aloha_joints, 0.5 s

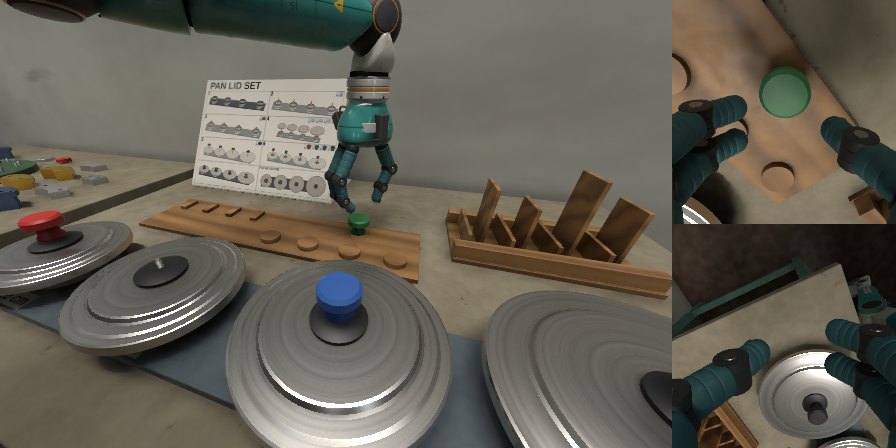R joints 144 119 -113 121 109 -102 -130, 305 -429 281, 0 0 -100, -94 35 0, 33, tips 0 -17 145, 12 33 146, -12 33 146. L joints 89 38 -71 70 -96 86 9, 569 114 72, 0 0 -100, 76 -65 0, 45, tips 0 32 145, 12 -30 146, -12 -30 147. Torso joints 466. Base. Head 19 29. Camera 193 30 234, 83 29 -49, 33 -94 0
[1.551, 0.664, -1.238, 1.214, -1.669, 1.501, 0.151, 0.35, 0.000, 0.032, 0.145, 0.012, -0.030, 0.146, -0.012, -0.030, 0.147, 2.506, 2.068, -1.973, 2.117, 1.894, -1.772, -2.263, 0.26, 0.000, -0.017, 0.145, 0.012, 0.033, 0.146, -0.012, 0.033, 0.146, 0.466, 0.000, 0.000, 0.000, 0.336, 0.506]

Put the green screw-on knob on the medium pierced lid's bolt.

[1.543, 0.665, -1.241, 1.200, -1.679, 1.486, 0.152, 0.36, 0.000, 0.031, 0.145, 0.012, -0.030, 0.146, -0.012, -0.030, 0.146, 2.506, 2.068, -1.973, 2.117, 1.894, -1.772, -2.263, 0.26, 0.000, -0.017, 0.145, 0.012, 0.033, 0.147, -0.012, 0.033, 0.146, 0.466, 0.000, 0.000, 0.000, 0.333, 0.505]
